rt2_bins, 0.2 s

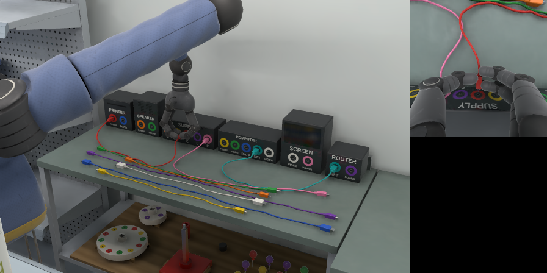R 789 -29 49, -9 -2 -100, -18 98 0, 2, tips 0 -13 158, 15 9 161, -15 15 158. Base. Camera -396 -1181 824, 68 60 -42, 65 -76 -2

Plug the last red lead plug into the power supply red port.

0 133 129 128 128 128 128 255 128 128 128 128 128 128 128 128 128 128 128 128
